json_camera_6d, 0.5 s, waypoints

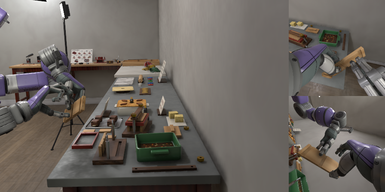R -264 26 996, 82 22 52, -1 -91 40, 66, tips 15 6 125, 24 87 125, 6 87 125, -10 41 66. L -264 42 1069, -1 91 -42, -85 -23 -48, 7, tips 15 -35 124, 24 -58 125, 7 -57 125, -10 -42 56. Base. Camera 490, -3 -98 -20
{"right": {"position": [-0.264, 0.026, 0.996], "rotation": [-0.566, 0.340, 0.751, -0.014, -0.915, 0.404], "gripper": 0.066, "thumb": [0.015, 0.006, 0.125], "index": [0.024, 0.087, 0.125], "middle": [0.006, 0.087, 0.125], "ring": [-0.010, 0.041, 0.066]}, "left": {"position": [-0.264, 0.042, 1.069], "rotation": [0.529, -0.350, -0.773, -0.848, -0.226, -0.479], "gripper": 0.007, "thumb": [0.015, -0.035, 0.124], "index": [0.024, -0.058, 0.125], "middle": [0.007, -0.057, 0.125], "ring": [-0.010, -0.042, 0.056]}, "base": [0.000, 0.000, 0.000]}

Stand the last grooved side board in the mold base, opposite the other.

{"right": {"position": [-0.276, 0.068, 0.902], "rotation": [-0.621, 0.103, 0.777, 0.509, -0.700, 0.500], "gripper": 0.066, "thumb": [0.015, 0.006, 0.125], "index": [0.024, 0.087, 0.125], "middle": [0.006, 0.087, 0.125], "ring": [-0.010, 0.041, 0.066]}, "left": {"position": [-0.143, 0.017, 1.192], "rotation": [0.272, -0.042, -0.961, -0.951, -0.163, -0.262], "gripper": 0.000, "thumb": [0.016, -0.049, 0.120], "index": [0.023, -0.052, 0.123], "middle": [0.006, -0.050, 0.122], "ring": [-0.010, -0.042, 0.056]}, "base": [0.000, 0.000, 0.000]}
